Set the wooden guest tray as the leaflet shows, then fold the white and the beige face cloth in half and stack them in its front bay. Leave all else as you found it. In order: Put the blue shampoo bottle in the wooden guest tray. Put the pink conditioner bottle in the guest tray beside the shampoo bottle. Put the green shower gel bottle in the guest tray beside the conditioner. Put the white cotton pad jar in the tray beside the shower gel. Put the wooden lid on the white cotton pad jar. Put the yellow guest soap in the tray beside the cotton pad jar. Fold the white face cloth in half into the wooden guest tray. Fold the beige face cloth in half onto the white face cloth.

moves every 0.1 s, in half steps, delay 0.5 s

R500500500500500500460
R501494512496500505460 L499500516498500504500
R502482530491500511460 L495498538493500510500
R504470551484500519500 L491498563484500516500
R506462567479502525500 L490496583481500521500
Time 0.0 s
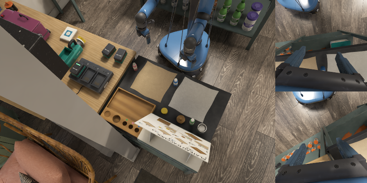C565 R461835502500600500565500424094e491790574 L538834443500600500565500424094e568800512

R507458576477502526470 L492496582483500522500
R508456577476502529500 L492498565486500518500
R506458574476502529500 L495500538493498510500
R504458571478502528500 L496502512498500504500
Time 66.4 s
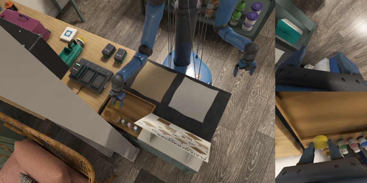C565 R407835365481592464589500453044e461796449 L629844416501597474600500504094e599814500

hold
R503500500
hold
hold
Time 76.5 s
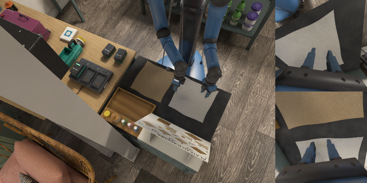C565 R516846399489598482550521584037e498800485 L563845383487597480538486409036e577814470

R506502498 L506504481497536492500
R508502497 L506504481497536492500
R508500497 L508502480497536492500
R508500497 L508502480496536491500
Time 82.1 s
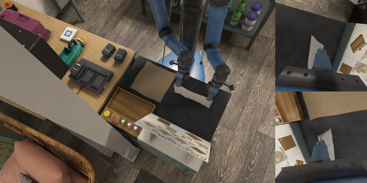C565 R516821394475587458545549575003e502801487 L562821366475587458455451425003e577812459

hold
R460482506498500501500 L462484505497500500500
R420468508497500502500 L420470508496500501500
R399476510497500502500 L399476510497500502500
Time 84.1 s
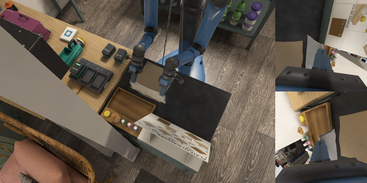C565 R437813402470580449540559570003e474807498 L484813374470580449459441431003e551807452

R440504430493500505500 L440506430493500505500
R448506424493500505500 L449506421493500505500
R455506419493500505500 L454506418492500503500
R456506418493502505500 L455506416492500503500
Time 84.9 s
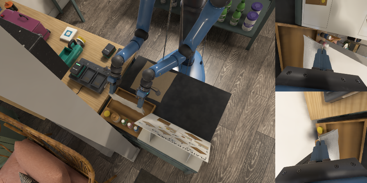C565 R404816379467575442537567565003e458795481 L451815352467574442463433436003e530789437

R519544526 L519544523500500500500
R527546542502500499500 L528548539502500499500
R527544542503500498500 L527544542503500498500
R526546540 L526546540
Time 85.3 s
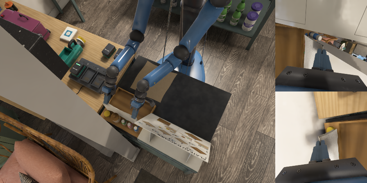C565 R396820365465572440536569562003e453785471 L443820338465572440464431438003e522776427

R525548541503500500500 L523546540502500499500
R525542541503500500500 L525544541502500499500
R525538541502500499500 L525538541502500499500
R525534541 L525534541
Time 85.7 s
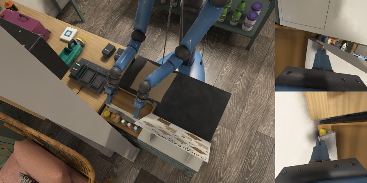C565 R400830372466573441536568563003e457792478 L447830345466573441463432437003e527785433

R523530543 L525532541
R524530544 L526532543
R525530541 L525530541
R521526537 L521526537
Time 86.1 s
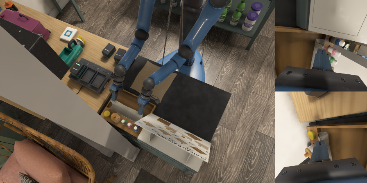C565 R406840381466574442537567564003e462800487 L453840354466574442463433436003e533794440

R518522532 L519520530
R511514519 L512512516
L503504505
L500500500
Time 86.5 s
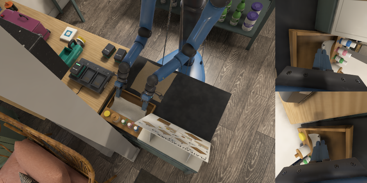C565 R411847391466574442537567564003e466806496 L458847364466574442463433436003e540801448

hold
hold
hold
R500498500500500500515 L500498500500500500515
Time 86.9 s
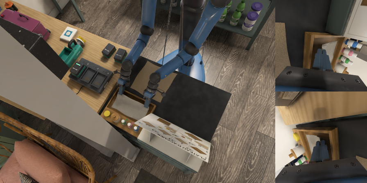C565 R414850395466574442537567564003e469808501 L461850368466574442463433436003e543803451

hold
hold
hold
R501498502 L501498502
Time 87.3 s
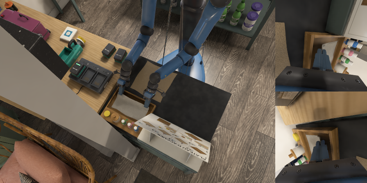C565 R414850395466574442537567564003e469808501 L461850368466574442463433436003e543803451

R504486509 L504486509
R510472517 L510472517
R515462524 L515464524
R517460527 L517460527
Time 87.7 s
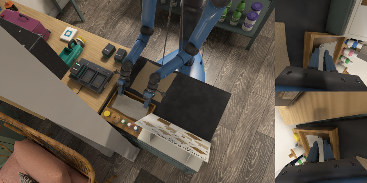C565 R414850395467574442537567564018e469808501 L461850368466574442463433436018e543803451

R523460533503500498500 L522460534503500498500
R531464540509502496500 L527464537508500494500
R542468549514502492500 L539470548513500491500
R553474561517502490500 L552474559517502490500
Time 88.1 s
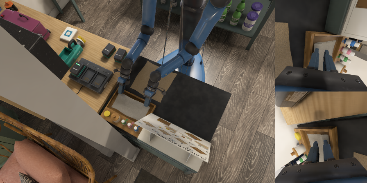C565 R415845398466574442537567564018e470809504 L462845371466574442463433436018e546805453

R561490565521502488500 L558490564521502488500
R565510567524502485500 L560508563524502485500
R562526564526500484500 L560526560526500484500
R562538559527500483500 L561538558527500483500
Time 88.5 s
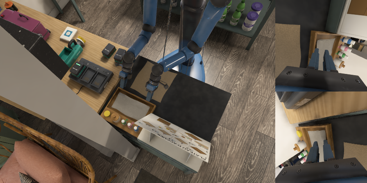C565 R422837407468579447539562568018e473811509 L469837380469579446460438432018e550808457

R561542558527502483500 L559542556527502483500
R559538556526502484500 L555538554526502484500
R551532547521502488500 L547532545521502488500
R538524537516502491500 L534524534516502491500
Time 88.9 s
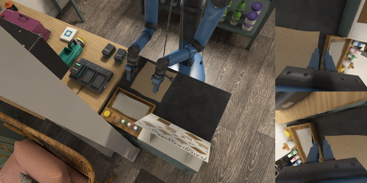C565 R436838421476589461545546577018e477812514 L482838394477589461454455424018e556810462

R519514520510500493500 L519514520508500494500
R507504507 L507504507503500498500
R500500500 L500500500502500499500
hold
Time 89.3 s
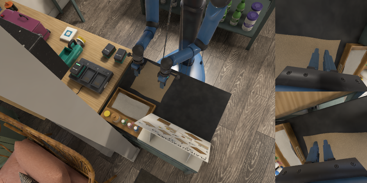C565 R448846433486597478551526582018e480813519 L494846405487597478449474418018e562812465

hold
hold
R501506502505500497518 L501506502505500497518
R500514500508500494500 L503514500510498493500
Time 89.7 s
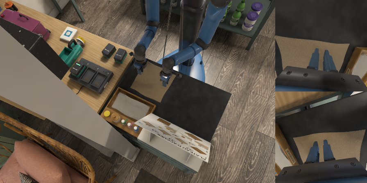C565 R451848436489598483551521583018e480813519 L496848408489598482448479417018e563812466

R499518498513500494500 L503518500513498494500
R500518500514498492500 L501520502513498494500
R500518503513498491500 L502520503514498492500
R498518501511498492500 L502516503513500494500
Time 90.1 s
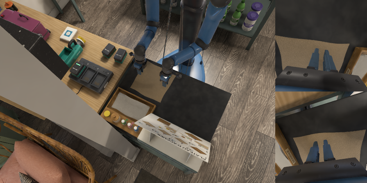C565 R451848436490598484552519584018e480813519 L496848408490598484448481417018e562812465

R500516503511500495500 L502514503510500493500
R501514502509500496500 L502516503508498494500
R500514500 L500516500
R500516500 L500516500502500499500
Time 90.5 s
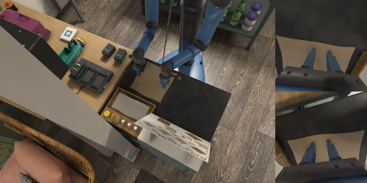C565 R451852436496600494552508585036e478812514 L497853408496600494449493415036e559811462

hold
L501504502
R500504500
hold
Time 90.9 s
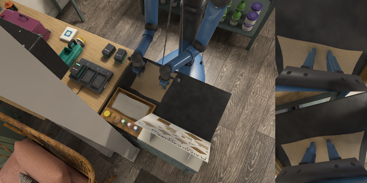C565 R451856436499600500551500586036e477812511 L497856408500600500449500414036e557810460

R500504500499500498490 L501504502500500500490
R500504500499500498490 L501506502500500500490
R500506500500500500490 L501506502500500500490
hold
L500506500500500500490
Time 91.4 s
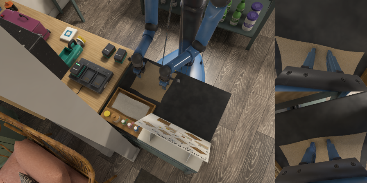C565 R451857436499600500551500586036e477812511 L497857408500600500449500414036e557810460

R500506500500500500490 L499506498500500500490
R499506498500500500490 L499506498500500500490
R499506498500500500490 L499506498500500500491
L500506500501500502492
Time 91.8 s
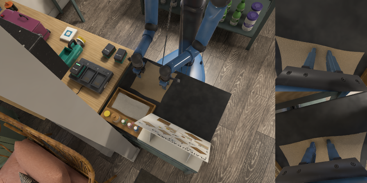C565 R451857436500600500551500586027e477812511 L497857409500600500449500414027e557810460

R499506498499500498490
R499506498499500498491
R500504500500500500493
R500504500 L502504499
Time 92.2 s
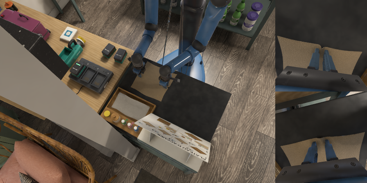C565 R451857436500600500551500586023e477812511 L497857409500600499449500414009e557810460

R499502498500500500495
L500502500500500500495
hold
hold
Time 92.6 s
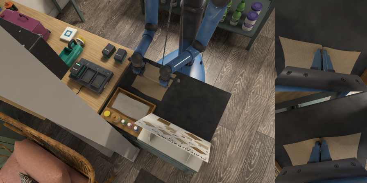C565 R451857436500600500551500586004e477812511 L497857409500600500449500414008e557810460

hold
hold
hold
R499482498493500505500 L500482497494502502500
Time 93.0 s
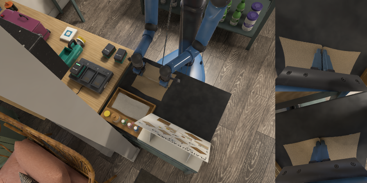C565 R451857436500600500551500586003e477812511 L497857409500600500449500414007e557810460

R498460497486500508500 L499462496487500506500
R498440497479500512500 L499442496481500511500
R497426495476500515500 L499428496476500515500
R495422496476500515500 L499422496474500516500
R495424496474500516500 L497422492473500514500
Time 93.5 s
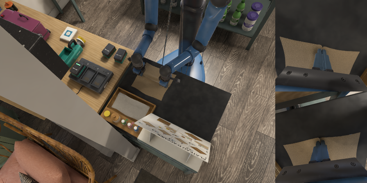C565 R451857436500600500551501586003e477812512 L497856409499600499449499414002e558810461

R495426493474500516500 L494426492473500514500
R493428490476500515500 L493428490476500515500
R485436486476500515500 L490436485476500515500
R479444478476500515500 L482444478475500513500
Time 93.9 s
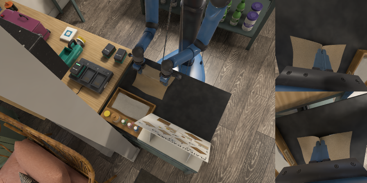C565 R450842435490598483550519584003e479813517 L497843407490598484450481416002e562812465

R465450464479500512500 L466450466478498511500
R447456449485500510500 L448456448484498509500
R434472439490500507500 L436472438490500507500
R429484431492500506500 L430484429493500505500
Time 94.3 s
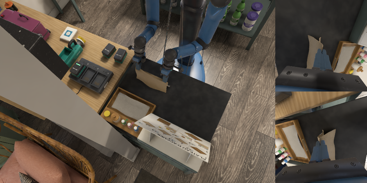C565 R449826433479591465547541578003e480813520 L495826405479591466453460421002e563812467

R429490428493500505500 L429490428492500503500
R431492427492500506500 L433494427491500504500
R436494428491500504500 L438496426492498506500
R441496427492500503500 L442496426493498505500
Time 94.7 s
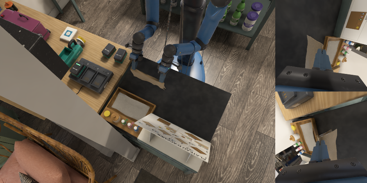C565 R440816425472584453543555572003e477812512 L487816397472584453458445428002e556810462

R444500425493500505500 L445498426493500505500
R447502425493500505500 L449502425493500505500
R451504424493500505500 L453506423493500505500
R453504423493500505500 L454506422492500503500
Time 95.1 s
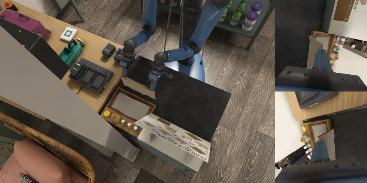C565 R424814408469580448541560569003e469807500 L471814381470580448459440431002e544804452

R454506422493500505500 L457506422494500502500
R456506424493500505500 L457506422495498503500
R457506422494500502500 L456506421493498505500
R458508427494500502500 L459510426495500503500
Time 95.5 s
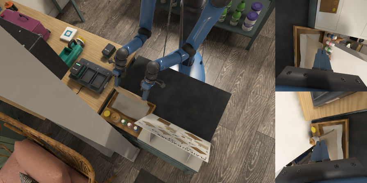C565 R412814391468577444539564566003e462801488 L459814364468577445462436434002e535796443

R471522449 L474524450497500502500
R489538478 L492536479
R508544511 L510544510
R520546535500500500500 L520544532502500499500
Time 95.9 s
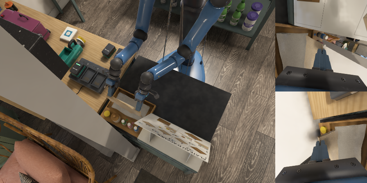C565 R402815374466573441537568563003e456790476 L448815347466573441463432436002e526784432

R525546541503500500500 L525548541
R525546541504500499500 L526546540503500498500
R525546541503500498500 L525546539
R523544540 L523544540503500498500
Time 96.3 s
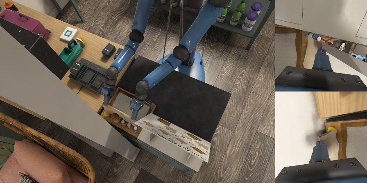C565 R396821365465572440536570562003e454787473 L443821338465572440464430438002e524778428

R522540541502500499500 L525542541
R522536541 L523536540
R523532543 L523532540
R525530541 L525530541
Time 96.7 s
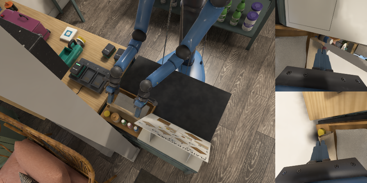C565 R402831374466573441537568563003e458795481 L449831347466573441463432437002e529788435

R523530540 L525530541
R523530540 L523530540
R521526537 L521526537
R516520530 L518520529
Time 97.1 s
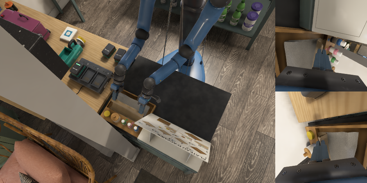C565 R407840383467574442537567564003e463802490 L454840356466574442463433436002e535796442

R510512517 L512512516
hold
hold
hold
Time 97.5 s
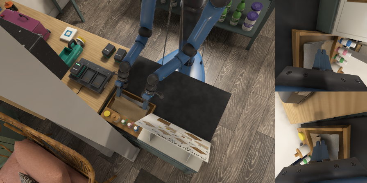C565 R412847392466574442537567564003e468807499 L459847365466574442463433436002e542802449

hold
R500498503
R500498503500500500516 L501498502500498500516
hold
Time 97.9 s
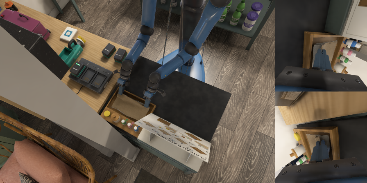C565 R414849395466574442537567564003e469808501 L461849368466574442463433436002e544804451

L500500500500500500500
hold
hold
L500498500
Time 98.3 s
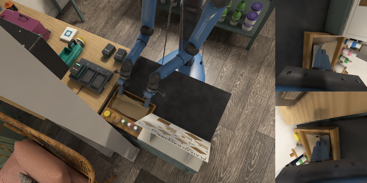C565 R414849395467574442537567564003e469808501 L461849368466574442463433436002e544804451

R501496502 L501496502
R506486508 L506486508
R510476515 L509476516
R512470521 L511470522
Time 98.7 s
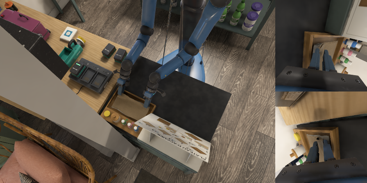C565 R414849395467574442537567564019e469808501 L461849368467574442463433436018e544804451

R513468522 L512468524
R513468522 L513468522
R511472519 L510470517
R505484511 L507484510
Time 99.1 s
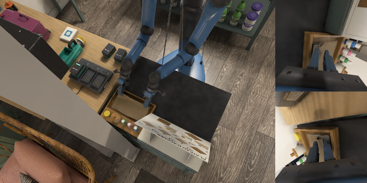C565 R414847396467574442537567564019e470808503 L462847369467574442463433436018e545804452

L502496503
hold
hold
hold
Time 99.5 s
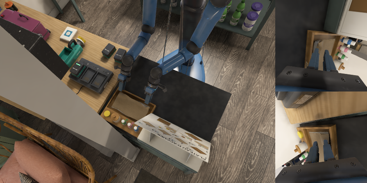C565 R417840401466574442537567564019e472810506 L464840374466574442463433436018e548806455

R503496505500500500540 L502496503500500500540
R515484524503500498540 L515484524503500498540
R526472547508500497540 L526470547507500495540
R536462565509500496540 L536460565508500494540
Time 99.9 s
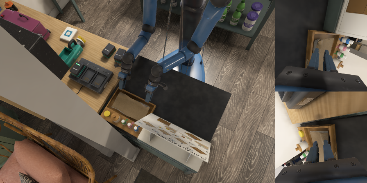C565 R417839402467574442537567564019e472810507 L465839375467574442463433436018e548807456

R542454573508500494540 L543456575509500496540
R543454575508500494540 L544456576509500496527
R541458571511500495540 L541458571510500493500
R532468556509500496539 L532466556508500494500
